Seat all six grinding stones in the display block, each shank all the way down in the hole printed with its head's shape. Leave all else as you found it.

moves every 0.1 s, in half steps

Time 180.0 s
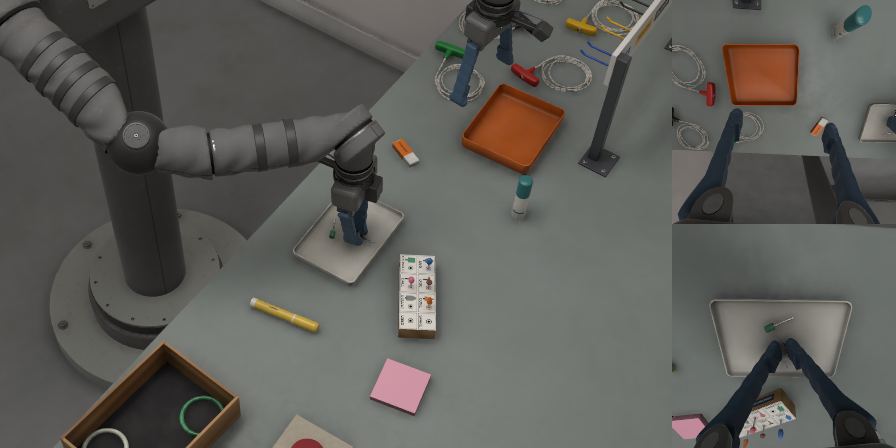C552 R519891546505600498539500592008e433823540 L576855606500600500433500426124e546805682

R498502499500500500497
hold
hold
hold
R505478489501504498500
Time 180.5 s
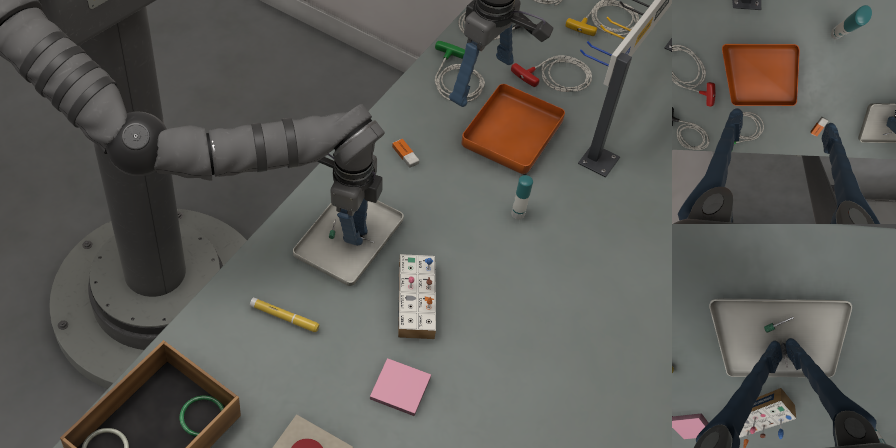C552 R519891546505600498539500592008e433823540 L576855606500600500433500426124e546805682

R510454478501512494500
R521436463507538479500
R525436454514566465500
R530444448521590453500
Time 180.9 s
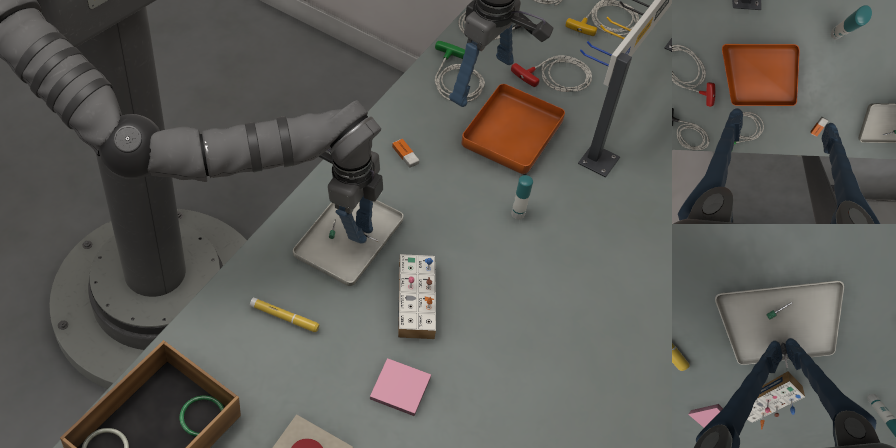C552 R522884542513599499554494584007e430821535 L576855606500600500433500426124e546805682

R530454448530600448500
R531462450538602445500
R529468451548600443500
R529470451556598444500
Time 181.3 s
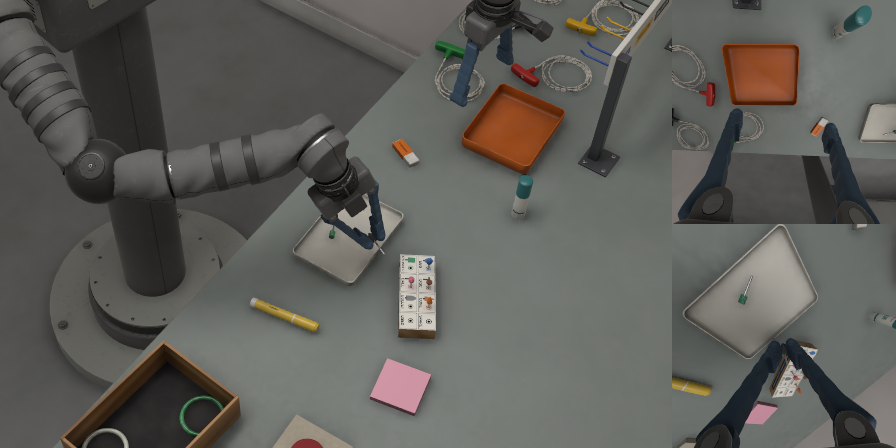C552 R527877534541591502583462541008e417827527 L576855606500600500433500426124e546805682

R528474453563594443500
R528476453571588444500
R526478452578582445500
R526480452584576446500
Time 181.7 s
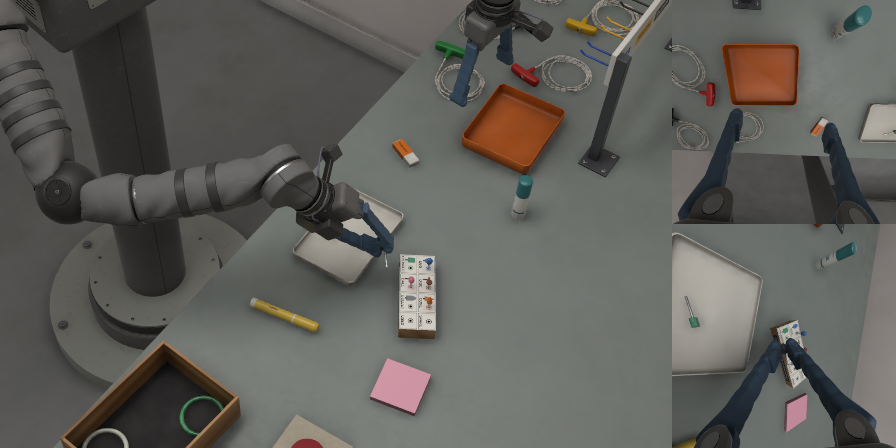C552 R531873527568573505573434480008e405838527 L576855606500600500433500426124e546805682

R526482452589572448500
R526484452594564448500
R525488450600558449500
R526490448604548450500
